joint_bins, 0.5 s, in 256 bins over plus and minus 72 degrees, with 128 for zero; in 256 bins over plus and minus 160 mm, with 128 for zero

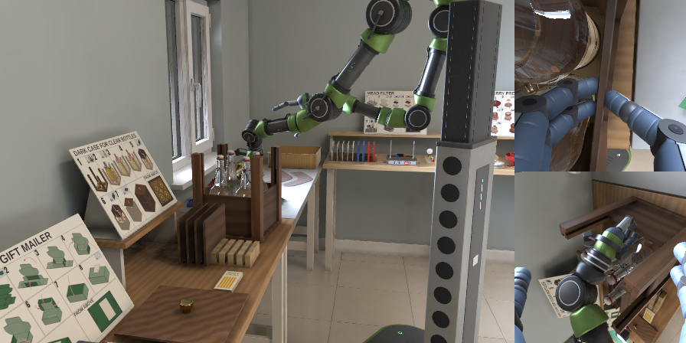R joints -22 6 102 54 -28 138, 616 91 1179, 49 59 -64, -54 -36 -76, 126, tips 0 -75 145, 12 74 146, -12 74 146. L joints 7 31 47 35 -63 90, 684 260 932, 12 14 -98, 41 -91 -8, 4, tips 0 12 144, 12 -10 146, -12 -9 147. Torso joints 830. Base. Camera -715 1707 1414, 67 -71 -21, -73 -68 -1

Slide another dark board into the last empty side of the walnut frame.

128 128 128 128 128 128 255 128 128 128 128 128 128 128 128 128 128 128 127 128 128 128 28 128 132 129 128 123 128 128 123 128 128 128 128 128
